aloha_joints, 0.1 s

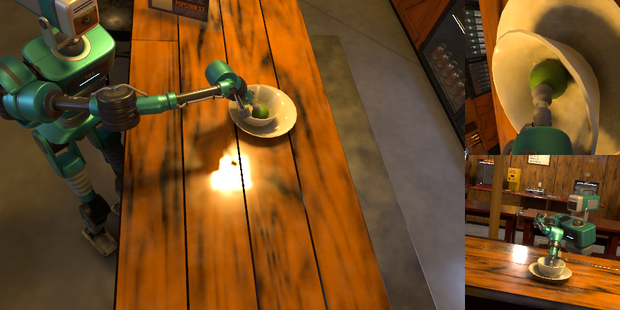R joints 122 -20 -101 44 -82 49 -89, 480 293 1109, 47 50 -73, -21 -74 -64, 40. Torso joints 464. Camera 838 -439 2007, -28 50 -82, 77 63 12
[2.122, -0.350, -1.755, 0.769, -1.435, 0.847, -1.560, 1.00, 0.464]

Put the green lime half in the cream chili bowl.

[2.167, -0.328, -1.731, 0.800, -1.421, 0.879, -1.552, 1.00, 0.464]
